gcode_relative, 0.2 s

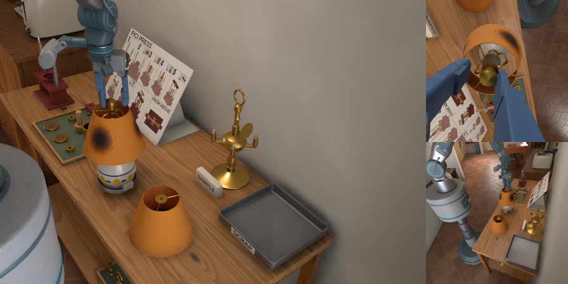R 508 184 302, 0 0 -100, -69 72 0, 42. Base. Camera -142 -660 948, 65 47 -59, 62 -78 7

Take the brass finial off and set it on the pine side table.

G4 P0
